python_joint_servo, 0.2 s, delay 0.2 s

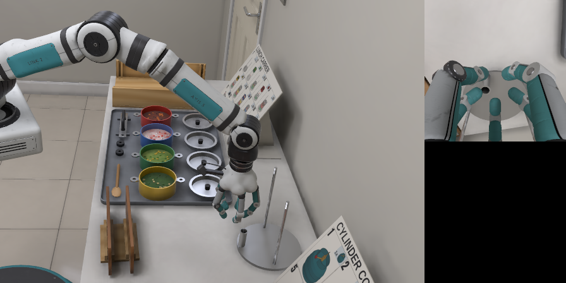R joints 39 56 67 0 57 -37, 583 -426 107, 0 1 -100, 100 -3 0, 40, tips 0 -29 147, 27 -9 147, 16 23 147, -16 23 147, -27 -8 147. Torso joints 697. Base. Camera -69 -1286 997, 46 71 -53, 87 -49 9
arm.servo_j([0.684, 0.978, 1.173, 0.003, 0.993, -0.654])
arm.gripper.move(0.040)
arm.move_thumb(0.000, -0.029, 0.147)
arm.move_index(0.027, -0.009, 0.147)
arm.move_middle(0.016, 0.023, 0.147)
arm.move_ring(-0.016, 0.023, 0.147)
arm.move_little(-0.027, -0.008, 0.147)
torso.move(0.697)
base.move(0.000, 0.000, 0.000)

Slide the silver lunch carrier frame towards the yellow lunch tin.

arm.servo_j([0.710, 1.102, 0.957, 0.002, 1.078, -0.911])
arm.gripper.move(0.043)
arm.move_thumb(0.000, -0.030, 0.147)
arm.move_index(0.029, -0.009, 0.147)
arm.move_middle(0.018, 0.024, 0.147)
arm.move_ring(-0.017, 0.024, 0.147)
arm.move_little(-0.029, -0.009, 0.147)
